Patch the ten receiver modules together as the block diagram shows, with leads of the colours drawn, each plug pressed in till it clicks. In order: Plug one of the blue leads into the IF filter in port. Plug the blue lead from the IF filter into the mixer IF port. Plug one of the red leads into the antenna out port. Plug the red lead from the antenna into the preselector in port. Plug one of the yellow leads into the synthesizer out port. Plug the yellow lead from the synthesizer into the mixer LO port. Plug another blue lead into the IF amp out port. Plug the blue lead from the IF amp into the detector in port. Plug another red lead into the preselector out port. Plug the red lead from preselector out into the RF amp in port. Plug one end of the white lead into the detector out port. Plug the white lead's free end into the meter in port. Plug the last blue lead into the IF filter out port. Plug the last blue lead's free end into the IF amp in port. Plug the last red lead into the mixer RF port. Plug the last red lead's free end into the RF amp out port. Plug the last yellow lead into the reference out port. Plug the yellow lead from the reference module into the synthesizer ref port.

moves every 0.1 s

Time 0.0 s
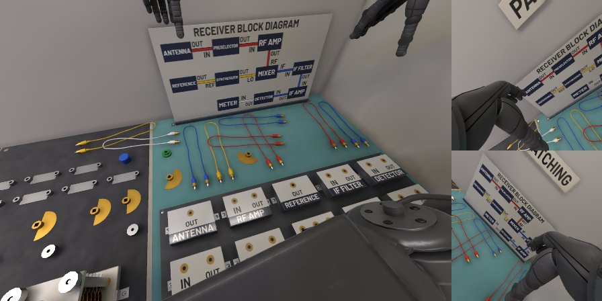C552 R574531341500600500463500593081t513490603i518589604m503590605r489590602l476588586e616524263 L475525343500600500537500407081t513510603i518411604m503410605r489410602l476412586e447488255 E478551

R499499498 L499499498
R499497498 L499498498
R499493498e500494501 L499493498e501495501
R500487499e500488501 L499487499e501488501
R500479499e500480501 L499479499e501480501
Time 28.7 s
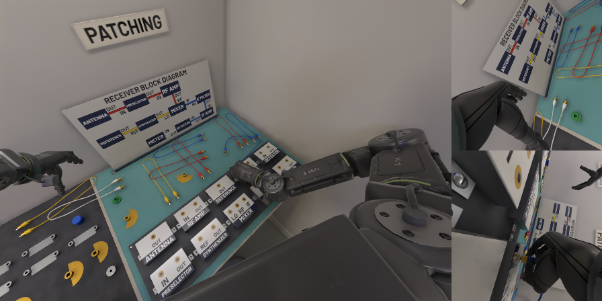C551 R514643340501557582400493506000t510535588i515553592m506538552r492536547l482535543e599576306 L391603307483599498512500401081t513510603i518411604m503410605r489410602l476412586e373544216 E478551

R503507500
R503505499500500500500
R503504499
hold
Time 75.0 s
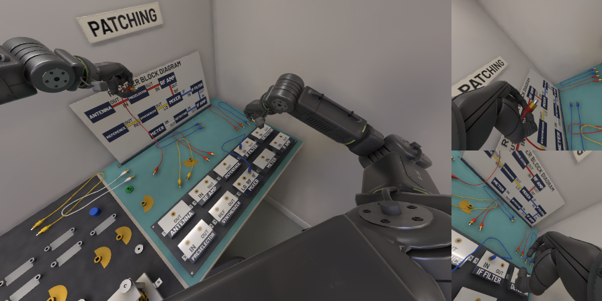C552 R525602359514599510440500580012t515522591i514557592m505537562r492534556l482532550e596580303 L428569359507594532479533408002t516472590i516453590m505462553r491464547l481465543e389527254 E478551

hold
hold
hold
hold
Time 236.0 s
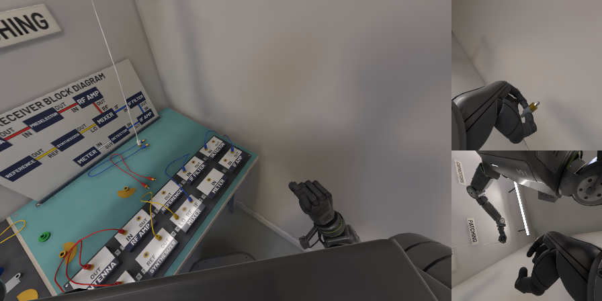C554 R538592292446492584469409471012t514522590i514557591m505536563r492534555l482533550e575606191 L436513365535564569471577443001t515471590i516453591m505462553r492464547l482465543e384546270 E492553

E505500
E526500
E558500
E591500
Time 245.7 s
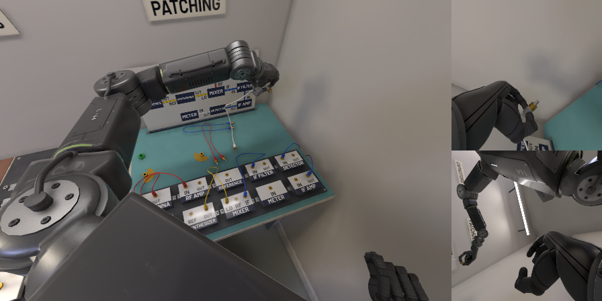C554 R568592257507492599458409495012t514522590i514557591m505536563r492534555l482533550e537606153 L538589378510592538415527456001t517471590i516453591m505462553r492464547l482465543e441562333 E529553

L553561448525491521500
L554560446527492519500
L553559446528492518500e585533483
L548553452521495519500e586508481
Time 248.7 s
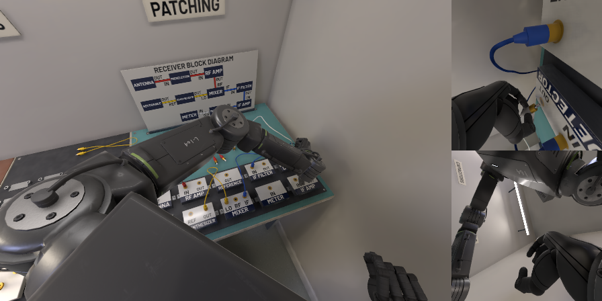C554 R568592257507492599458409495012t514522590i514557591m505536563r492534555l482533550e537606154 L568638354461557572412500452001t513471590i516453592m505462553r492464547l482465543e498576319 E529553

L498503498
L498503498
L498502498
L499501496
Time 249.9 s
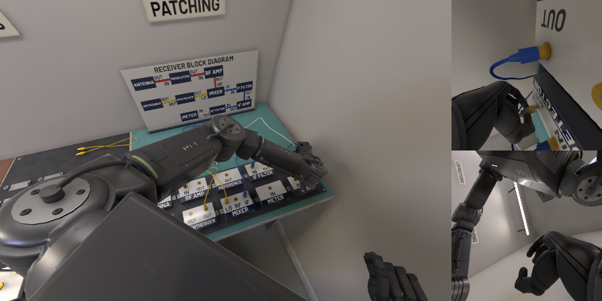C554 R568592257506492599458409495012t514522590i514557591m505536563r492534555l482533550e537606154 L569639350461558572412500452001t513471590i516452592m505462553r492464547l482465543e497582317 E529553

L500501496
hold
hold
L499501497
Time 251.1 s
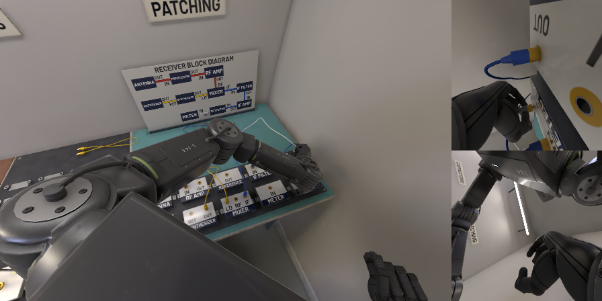C553 R568592257506492599458409495012t514522590i514557591m505536563r492534555l482533550e537606154 L568640350465557574412508453000t510465588i515448591m505462553r492464547l482465543e496584317 E529553

L498508497t510476480
L498507497t509476478i508532473
hold
L498506498
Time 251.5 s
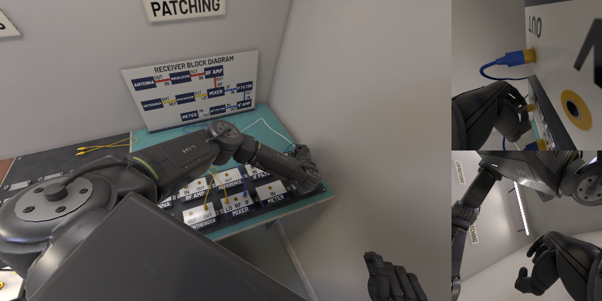C553 R568592257506492599458409495012t514522590i514557591m505536563r492534555l482533550e537606154 L568641350465557574412508453000t510465588i515448591m505462552r492464547l482465543e495585317 E529553

hold
hold
L498501501500500500500
L499497503t510477480i508531475
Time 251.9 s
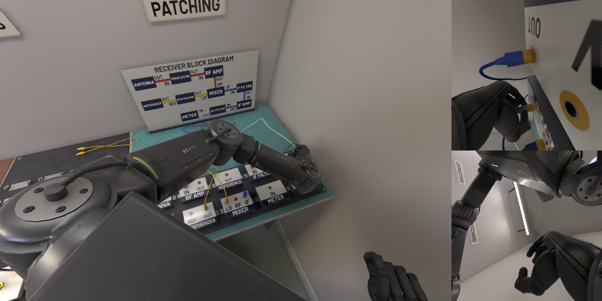C553 R568592257506492599458409495012t514522590i514557591m505536563r492534555l482533550e537606154 L568642350465557574412508453000t509464588i515448591m505462552r492464547l482465543e495585317 E529553

L499496504t508483488i506526482m500501502r500501501l500500501
L499497503t505498498i502510495m500502506r500501503l501502503
Lt503511502i499497500m500500507r500502507l501502505
Lt503512502i499493501m500499506r500501504l500501505
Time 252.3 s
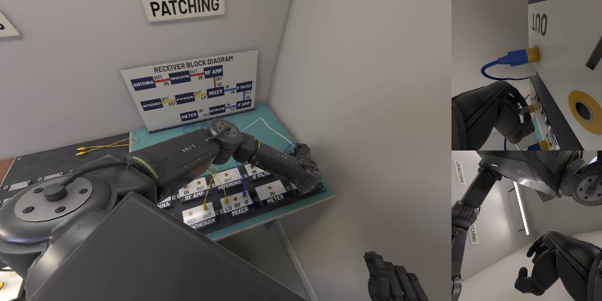C553 R568592257507492599458409495012t514522590i514557591m505536563r492534555l482533550e537606154 L568641350465557574412508453001t513470589i515449590m505464558r492465551l482467546e495584317 E529553

Lt502511502i498492501m500500505
Lt501505501i500496501r500500502
Lt500501500m500500504l500500501
Lt500499500i500501500
L498500502m499499504r500500501
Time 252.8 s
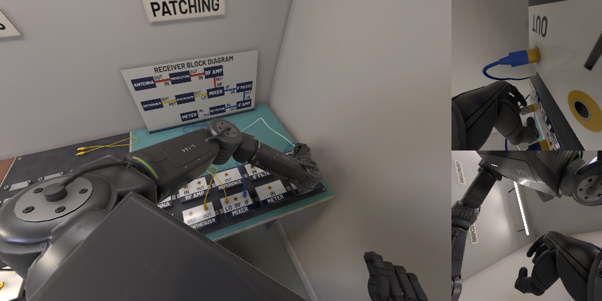C553 R568592257506492599458409495012t514522590i514557591m505536563r492534555l482533550e537606154 L568641350465557574412508453013t515479591i515442592m506464561r492466554l482467550e495584317 E529553

L498499501
L499496498
L502491495e504490502
L503482491499502499500m500499503e512465508
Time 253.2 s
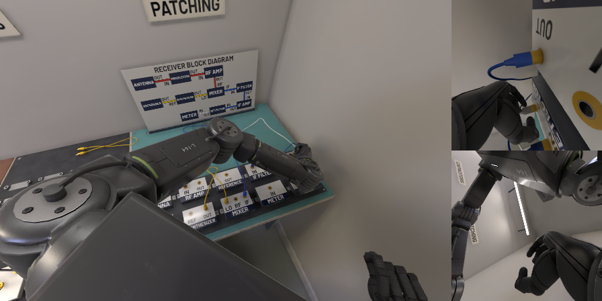C554 R568592257506492599458409495012t514522590i514557591m505536563r492534555l482533550e537606154 L569639349465557574412508453013t515478591i514443592m505464564r492466555l482467550e495584317 E529553

L500472489497503498500m500499501e510450514
L492459490495507496500m500500499e493445524
L482449494492510493500e467447533
L468444503487516492500m500500498e441448540
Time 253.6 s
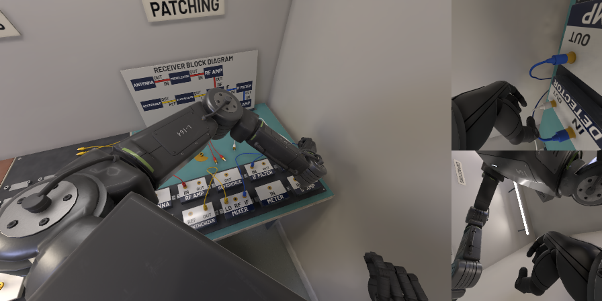C553 R567592257506492599458409495012t514522590i514557591m505536563r492534555l482533550e536606154 L566626346475563574409510460013t515478591i514443592m505464563r492466555l482467550e494567324 E529553

L455445512482520493500
L442455520477522497500
L433466524473524500500e392457520
L425479527471524502500e395458506
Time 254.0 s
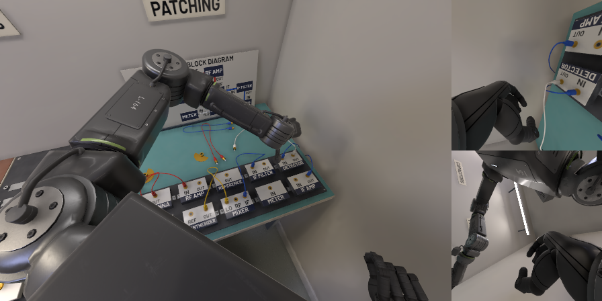C554 R568592257506492599458409495012t514522590i514557591m505536563r492534555l482533550e537606153 L552614351492578562402506479013t515478591i514443592m505463562r492466555l482467550e465552335 E529553

L421488528470524503500e405458494
L425493527473521502500e423470488
L435494525477518501500e440486487
L452494520484513500500e459499490
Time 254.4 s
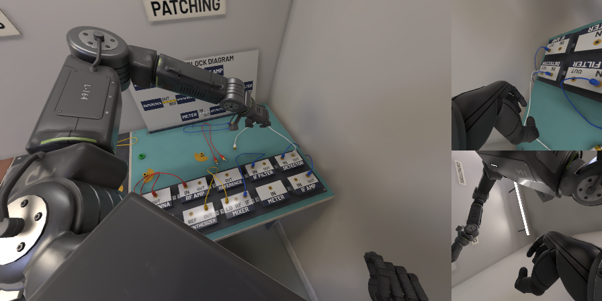C554 R568592257506492599458409495012t514522590i514557591m505536563r492534555l482533550e538606154 L526612360501594533400499505013t515478591i514443592m505463562r492466555l482467550e438541333 E529553

L467496514489509500500e472507493
L481497508494505500500e485506496
L490499503497503500500
hold
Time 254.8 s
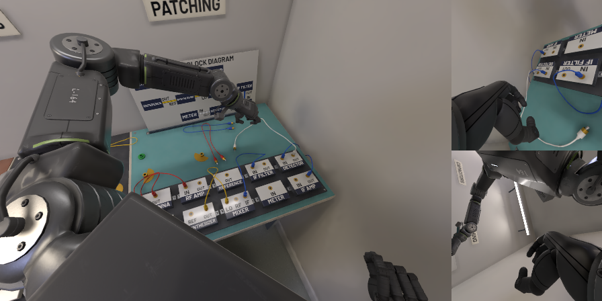C554 R568592257506492599458409495012t514522590i514557591m505536563r492534555l482533550e537606154 L519612362503596526401500512013t515478591i514443592m505463562r492466555l482467550e431543331 E529553

L499499499
hold
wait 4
L501500498
hold
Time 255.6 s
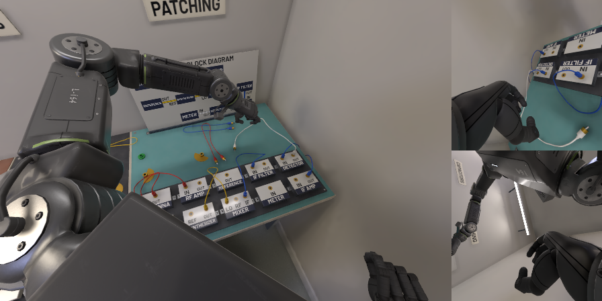C554 R568592257506492599458409495012t514522590i514557591m505536563r492534555l482533550e537606154 L519612362503596526401500512013t515478591i514443592m505463562r492466555l482467550e430543331 E529553

hold
hold
L498504500498499500500
L496510500496499500500
L492521502493498501500
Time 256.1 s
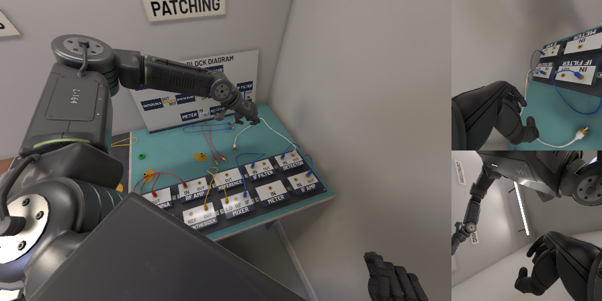C554 R568592257506492599458409495012t514522590i514557591m505536563r492534555l482533550e537606154 L519613362503597525401500511013t515478591i514443592m505463562r492466555l482467550e430544331 E529553

L488531504490498501500
L485542506487497501500
L483548506485497501500
L484551506486497501500e508533502
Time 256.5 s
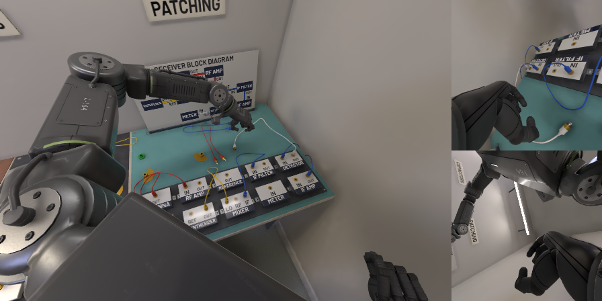C554 R568592257506492599458409495012t514522590i514557591m505536563r492534555l482533550e537606154 L515625364501599511400500508013t515478591i514443592m505463562r492466555l482467550e431553331 E529553

L486549504489498501500
L490541503493498501500
L494533501496499500500
L497522500498499500500
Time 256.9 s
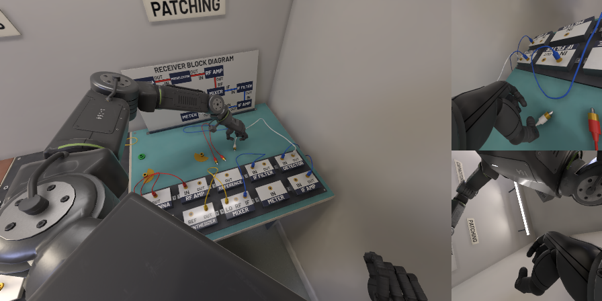C554 R568592257506492599458409495012t514522590i514557591m505536563r492534555l482533550e537606153 L511639365500600501400500506013t515478591i514443592m505463562r492466555l482467550e434562332 E529553

L499515499
hold
L500503499
hold
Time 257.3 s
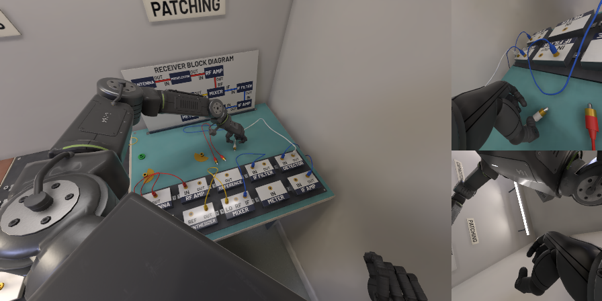C554 R568592257506492599458409495012t514522590i514557591m505536563r492534555l482533550e537606154 L511644365500600499400500506013t515478591i514443592m505463562r492466555l482467550e435565332 E529553

hold
hold
L499504499500501500500
L499509498500502500500
L499513498501503500500
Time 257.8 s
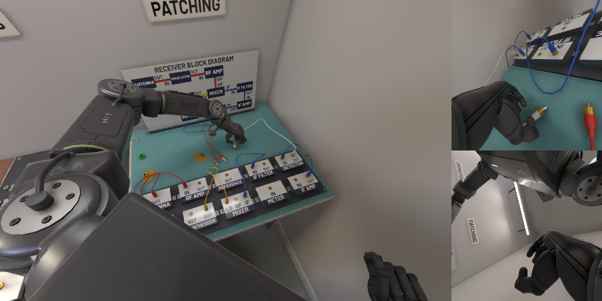C554 R568592257506492599458409495012t514522590i514557591m505536563r492534555l482533550e537606154 L510646365500600499400500507013t515478591i514443592m505463562r492466555l482467550e435566331 E529553

L499513499
L499512499
L500510499
L500508499
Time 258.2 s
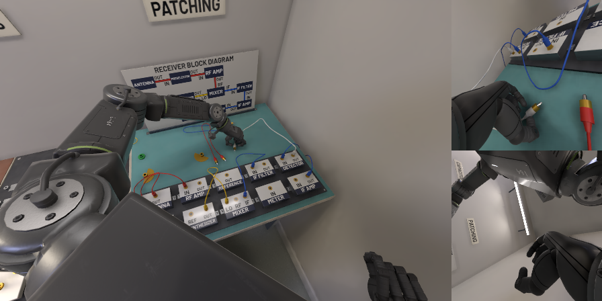C554 R568592257506492599458409495012t514522590i514557591m505536563r492534555l482533550e537606154 L510650365500600500400500509013t515478591i514443592m505463562r492466555l482467550e436569331 E529553

L500505499
hold
hold
L500500499
Lt500495500i501505500
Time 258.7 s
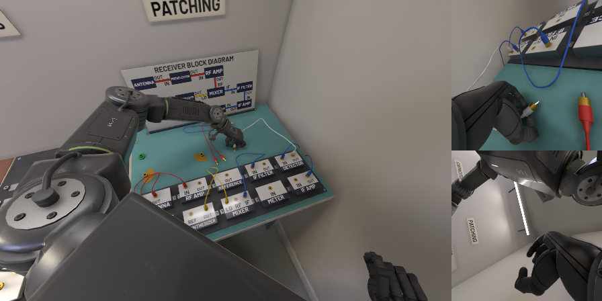C554 R568592257506492599458409495012t514522590i514557591m505536563r492534555l482533550e537606154 L510651365500600500400500509013t515478591i514443592m505463562r492466555l482467550e436570331 E529553

hold
Li501505500
Li500505500
Li500505500
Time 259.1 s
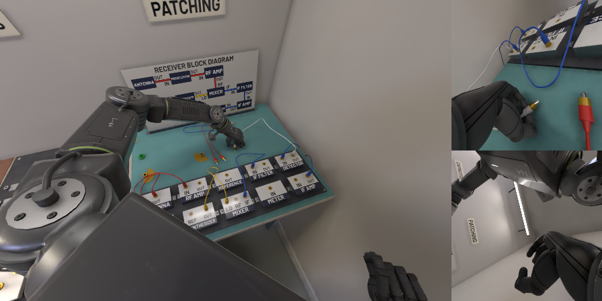C554 R568592257506492599458409495012t514522590i514557591m505536563r492534555l482533550e537606154 L510651365500600500400500509005t515473591i515449592m505463562r492466555l482467550e436570331 E529553

Lt500498499i500505500
Lt500501500i500501500
Lt501491495i502509495m500500499r500500499l501500499
Lt502481489i504517488m501500497r500500498l501500498
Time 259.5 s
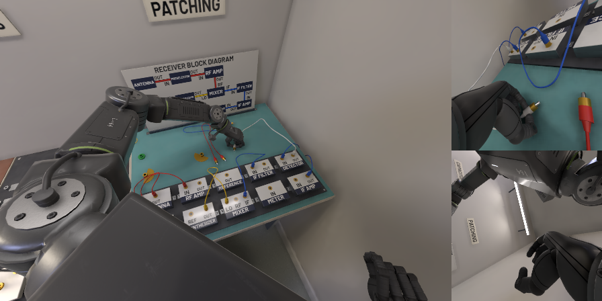C554 R568592257506492599458409495012t514522590i514557591m505536563r492534555l482533550e537606154 L510651365500600500400500509003t515473590i516452591m505463562r492466555l482467549e436570331 E529553

Lt503476483i505521482
Lt504477485m500500497r500500498l500500498
Lt505477485i506522482m500500497r500500498l500500498
Lr500500498
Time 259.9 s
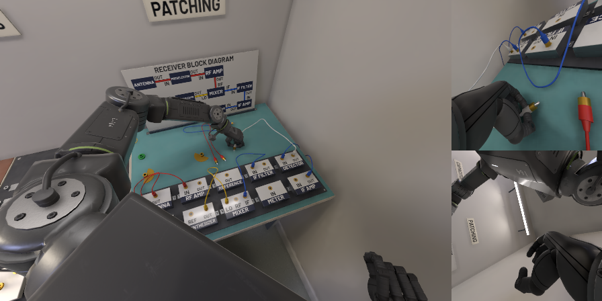C554 R568592257506492599458409495012t514522590i514557591m505536563r492534555l482533550e537606154 L510652365500600500400500509000t514470588i516453590m505463558r492466552l482467547e437570331 E529553

Lm500500497r500500498l501499498
hold
Lm500500498r500500498l500500498
L500498499t504479487i505522483m500499498r500500498l500500498
L500495499t504482489i505519486r500500498
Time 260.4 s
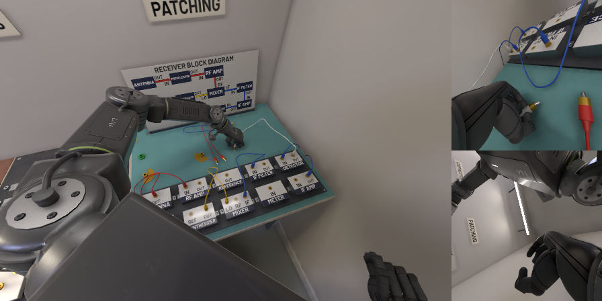C554 R568592257506492599458409495012t514522590i514557591m505536563r492534555l482533550e537606154 L510652365500600500400500509000t514470589i516453591m505463554r492466549l482466544e437570331 E529553

L500490499t503484491i504518488r499499498l500499499
L501479496502501500500t503485492i504517488m500500499e494483502
L503467493505501500500t503486493i504516489e491473503
L507453488510502499500t502487494i503515490r500499499e485461501
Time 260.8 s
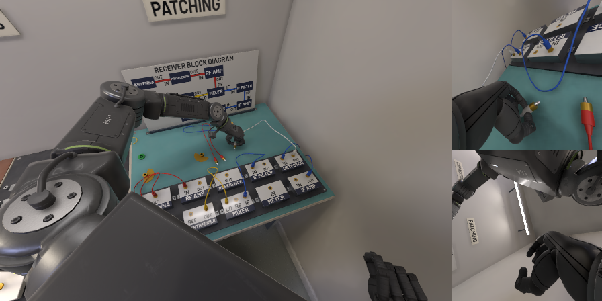C554 R568592257506492599458409495012t514522590i514557591m505536563r492534555l482533550e537606153 L511646364500600502400500509000t515470589i515453591m505463553r491465547l482465543e435566331 E529553

L510443483515503499500e482454499
L511440479521504497500t502487494e482448496
L512443475525504494500r500499500e481452493
L514447471525505493500t503487494i503514491e479470491
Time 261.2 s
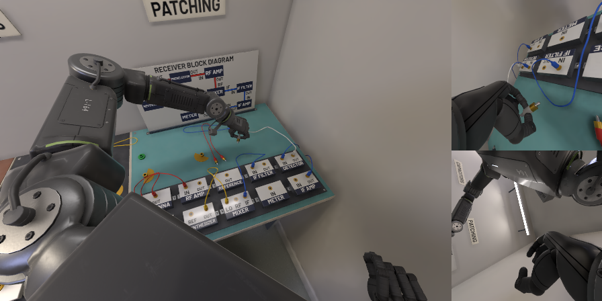C554 R568592257506492599458409495012t514522590i514557591m505536563r492534555l482533550e537606154 L514628360503597524401500513001t514471590i516453591m505463553r492464547l482465543e429550331 E529553

L520452464521505495500e485486493
L526460457519506499500i503513491
L533476449520506499500t502487494
L538493442524506497500
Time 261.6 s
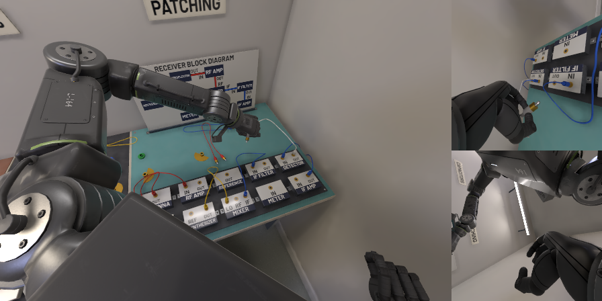C554 R568591257506492599458409495012t514522590i514557591m505536563r492534555l482533550e538606154 L520614349508590543402500518001t515471590i515453591m505463553r492464547l482465543e427546330 E529553

L541509437526506494500
L542520436526505492500
L539528439524505492500e555558507
L534533447521505492500e556557499
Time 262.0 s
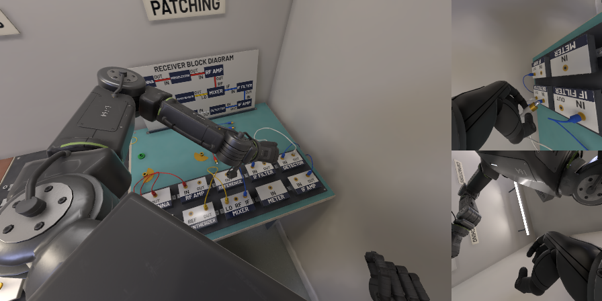C554 R568591257507492599458409495012t514522590i514557591m505536563r492534555l482533550e537605154 L533617330515574566403498525001t514471590i515453591m505463553r492464547l482465543e441562334 E529553

L525534459517504493500e544550494
L517532471512503495500e531540492
L508525483507502497500
L503517492504501499500
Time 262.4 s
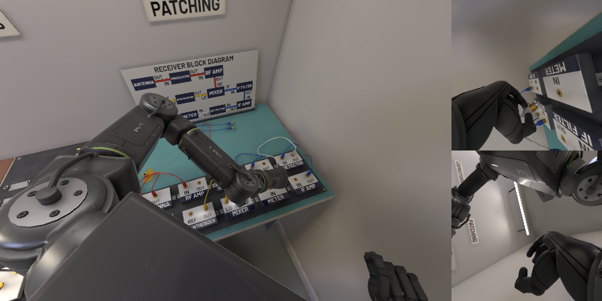C554 R568592257507492599458409495012t514522590i514557591m505536563r492534555l482533550e537606154 L542629317523559578404500528001t514471590i515453591m505463553r492464547l482465543e453577332 E529553

L500509497
hold
L500501499
hold
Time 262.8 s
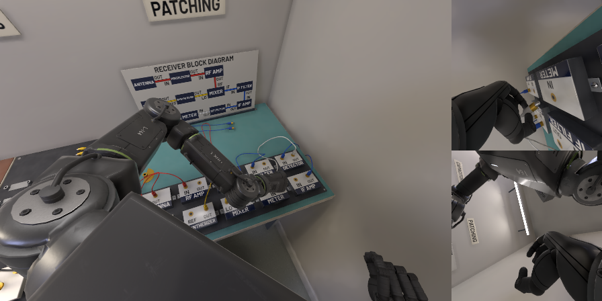C554 R568592257506492599458409495012t514522590i514557591m505536563r492534555l482533550e537606154 L543631316523558578404500529001t514471590i515453591m505463553r492464547l482465543e454579331 E529553

hold
hold
L500507502
L501514503
L501517503
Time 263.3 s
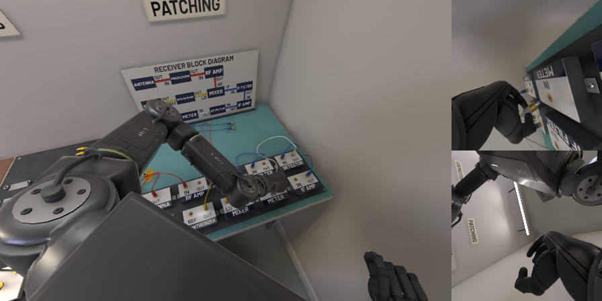C554 R568592257506492599458409495012t514522590i514557591m505536563r492534555l482533550e537606154 L543634317523558578404500529001t514471590i515453591m505463553r492464547l482465543e454580331 E529553

L500514500
L499510498t503488495
L499507497
L498505498
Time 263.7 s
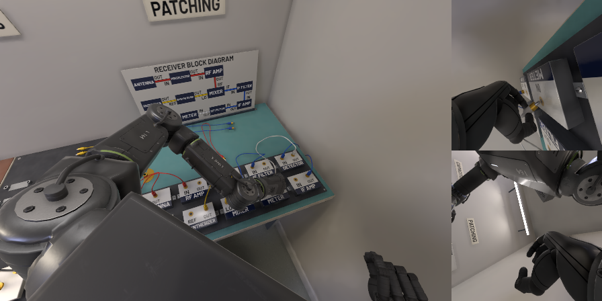C554 R568592257506492599458409495012t514522590i514557591m505536563r492534555l482533550e537606154 L543638317523558578404500529001t515472590i516453591m505463553r492464547l482465543e454583330 E529553

L498504499
L497503499
L497502499
L497501497
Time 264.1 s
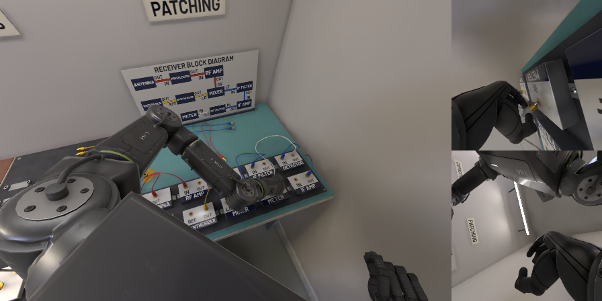C554 R568592257506492599458409495012t514522590i514557591m505536563r492534555l482533550e537606154 L543639317523558578404500529001t515472590i516453591m505463553r492464547l482465543e453583329 E529553

L497500495
L496500493
L496500491
L495500490
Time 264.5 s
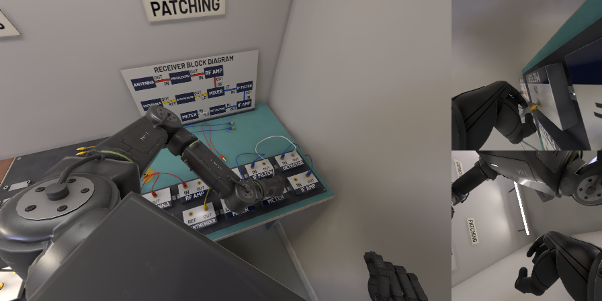C554 R568592257506492599458409495012t514522590i514557591m505536563r492534555l482533550e537606154 L542638316523557579404500529001t515472590i516453591m505463553r492464547l482465543e453584329 E529553

L495501490
L495502491e501502499
L496503492e501501500
hold
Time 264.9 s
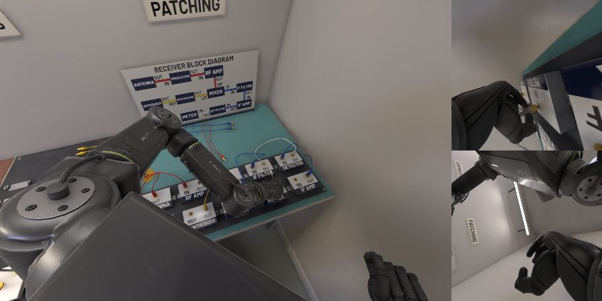C554 R568592257506492599458409495012t514522590i514557591m505536563r492534555l482533550e537606154 L541638313523557578404500529002t515472590i516453591m505463553r492464547l482465543e453584329 E529553

hold
L498502498500500500500
hold
hold
hold
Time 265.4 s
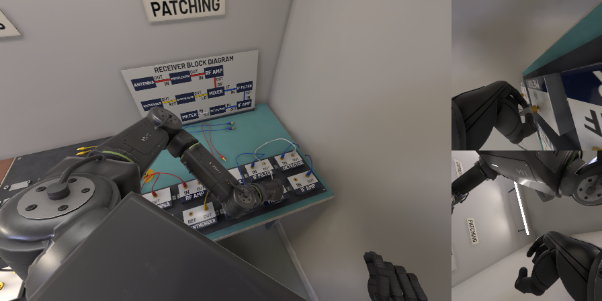C553 R568592257506492599458409495012t514522590i514557591m505536563r492534555l482533550e537606154 L541638313524557579404500529002t515472590i516453591m505463553r492464547l482465543e454585329 E529553

L497503499499500498500t504479487i505519484m500500501
L496504500498500496500t505471477i507525474
L496506501498500495500t505470475i507527474
L496508501498500495500
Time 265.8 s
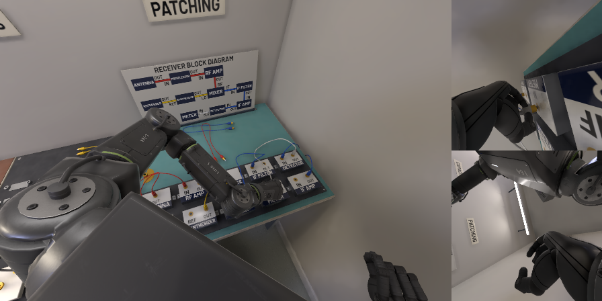C553 R568592257506492599458409495012t514522590i514557591m505536563r492534555l482533550e537606154 L540639313526557578404504529000t514469590i515452591m505463553r492464547l482465543e452585328 E529553

L496509501i508528473m500500499
L497509501i508530472
L498508500
L498507500
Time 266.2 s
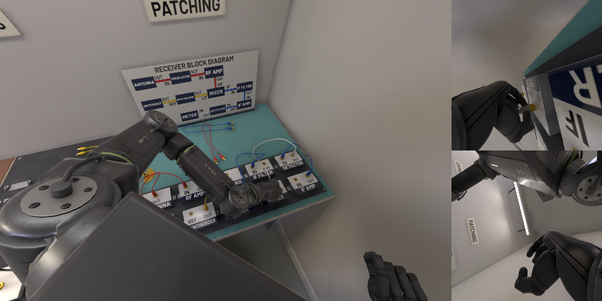C553 R568592257506492599458409495012t514522590i514557591m505536563r492534555l482533550e537606154 L540640314527557577404507529000t513467589i515449591m505463553r492464547l482465543e450587328 E529553

L497507500
L497507500
hold
hold
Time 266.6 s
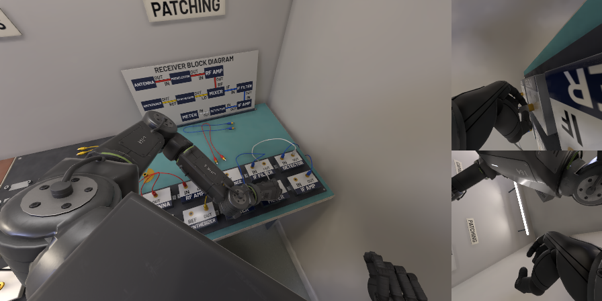C553 R568592257506492599458409495012t514522590i514557591m505536563r492534555l482533550e537606154 L540641314528557577404507529000t511466588i515448591m505463552r492464547l482465543e450587328 E529553

L498506500t508476479
hold
hold
L500501501500500500500
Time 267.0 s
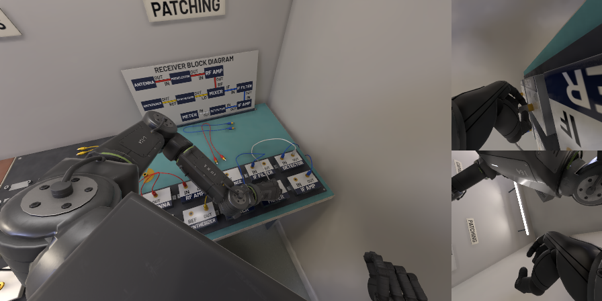C553 R568592257506492599458409495012t514522590i514557591m505536563r492534555l482533550e537606154 L540641314527557577404507529000t511465588i515448591m505463552r492464547l482465543e450587328 E529553

L501497501t509476480i508531474
L501496501t507483489i506527482m500500502r500501501l500500501
Lt504497498i502511495m500501506r500501502l500501503
Lt502510502i500497500m500502507r500502507l500501504
